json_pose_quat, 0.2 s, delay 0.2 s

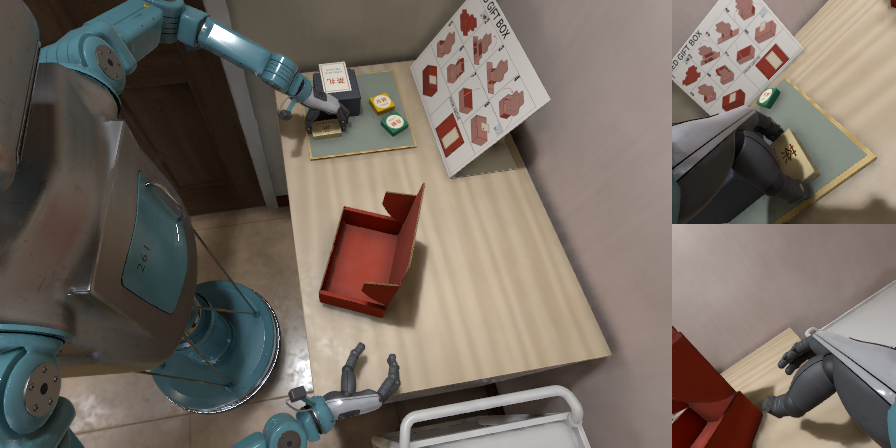R 505 -191 893, 44 87 -25, 89 -45 0, 48, tips 15 15 125, 22 78 126, 4 79 126. L 455 430 846, 0 -1 -100, -100 -8 0, 76, tips 15 -2 125, 21 -93 126, 4 -93 125. Base. Camera 413 -300 1704, 5 45 -89, 100 -9 1
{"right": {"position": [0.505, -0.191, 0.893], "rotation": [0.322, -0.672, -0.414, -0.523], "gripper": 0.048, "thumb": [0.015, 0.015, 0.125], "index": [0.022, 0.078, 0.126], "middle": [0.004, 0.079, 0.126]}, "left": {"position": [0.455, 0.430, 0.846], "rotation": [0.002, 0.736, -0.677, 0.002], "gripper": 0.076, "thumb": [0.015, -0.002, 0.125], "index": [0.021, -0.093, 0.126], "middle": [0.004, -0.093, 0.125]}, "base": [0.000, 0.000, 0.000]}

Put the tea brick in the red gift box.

{"right": {"thumb": [0.015, 0.015, 0.124], "index": [0.021, 0.079, 0.126], "middle": [0.004, 0.078, 0.126]}, "left": {"position": [0.455, 0.430, 0.870], "gripper": 0.061, "thumb": [0.015, -0.017, 0.125], "index": [0.021, -0.084, 0.127], "middle": [0.004, -0.086, 0.125]}}
